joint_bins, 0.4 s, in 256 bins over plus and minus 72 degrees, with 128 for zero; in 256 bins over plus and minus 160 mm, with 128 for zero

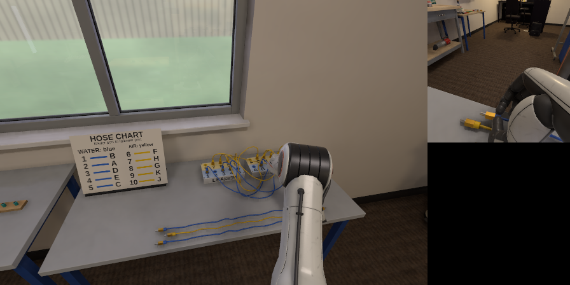R joints 25 48 86 -69 92 158, 489 -412 16, 2 -53 -85, -100 -4 0, 0, tips 24 52 156, 26 78 158, 9 62 100, -14 57 89, -30 57 80. Torso joints 469. Base. Camera 29 139 775, 82 -15 -56, -18 -98 0

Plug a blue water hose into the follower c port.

128 123 129 127 133 123 0 128 130 127 128 126 127 128 128 124 128 129 125 128 129 125 128 128 128 128
